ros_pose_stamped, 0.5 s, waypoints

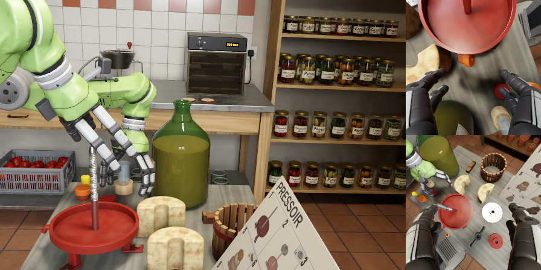R 596 -1 310, 30 43 -85, 74 -67 -8, 126, tips 18 -74 147, 18 74 147, -18 74 147, -18 -74 147. L 562 267 96, -7 -24 -97, -96 28 0, 100, tips 18 58 147, 18 -58 146, -18 -57 147, -18 58 146. Camera 838 -675 564, -8 95 -31, 99 10 5
right_pose: {position: {x: 0.5963, y: -0.0006, z: 0.3104}, orientation: {x: -0.884, y: -0.378, z: -0.232, w: 0.145}}
right_gripper: {position: 0.1261}
right_thumb: {thumb_x: 0.0184, thumb_y: -0.0738, thumb_z: 0.1467}
right_index: {index_x: 0.0184, index_y: 0.0736, index_z: 0.1467}
right_middle: {middle_x: -0.0184, middle_y: 0.0736, middle_z: 0.1467}
right_ring: {ring_x: -0.0184, ring_y: -0.0736, ring_z: 0.1467}
left_pose: {position: {x: 0.5619, y: 0.2673, z: 0.0964}, orientation: {x: 0.596, y: -0.793, z: 0.076, w: 0.102}}
left_gripper: {position: 0.0998}
left_thumb: {thumb_x: 0.0184, thumb_y: 0.0577, thumb_z: 0.1471}
left_index: {index_x: 0.0184, index_y: -0.0581, index_z: 0.1463}
left_middle: {middle_x: -0.0184, middle_y: -0.0573, middle_z: 0.1470}
left_ring: {ring_x: -0.0184, ring_y: 0.0580, ring_z: 0.1464}

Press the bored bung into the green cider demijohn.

right_pose: {position: {x: 0.5960, y: -0.0006, z: 0.3106}, orientation: {x: -0.884, y: -0.378, z: -0.233, w: 0.145}}
left_pose: {position: {x: 0.5622, y: 0.2647, z: 0.0883}, orientation: {x: 0.594, y: -0.795, z: 0.074, w: 0.098}}
left_thumb: {thumb_x: 0.0184, thumb_y: 0.0579, thumb_z: 0.1471}
left_index: {index_x: 0.0184, index_y: -0.0577, index_z: 0.1471}
left_middle: {middle_x: -0.0184, middle_y: -0.0569, middle_z: 0.1468}
left_ring: {ring_x: -0.0184, ring_y: 0.0577, ring_z: 0.1472}
